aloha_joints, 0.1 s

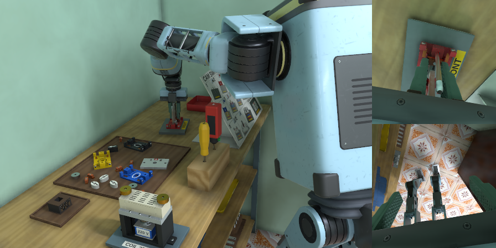R joints 101 37 -56 131 -76 116 -85, 330 -157 301, 0 0 -100, 0 -100 0, 110. L joints -62 141 47 69 112 -58 3, 578 373 50, 0 0 -100, -32 -95 -1, 19. Torso joints 458. Base. Camera -723 545 572, 91 -15 -39, -18 -98 -4
[-1.083, 2.468, 0.818, 1.199, 1.956, -1.006, 0.044, 0.18, 1.767, 0.645, -0.984, 2.291, -1.333, 2.021, -1.478, 1.00, 0.458, 0.000, 0.000, 0.000]

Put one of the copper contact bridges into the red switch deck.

[-1.091, 2.473, 0.819, 1.191, 1.957, -1.001, 0.041, 0.15, 1.767, 0.644, -0.984, 2.292, -1.332, 2.021, -1.478, 1.00, 0.458, 0.000, 0.000, 0.000]
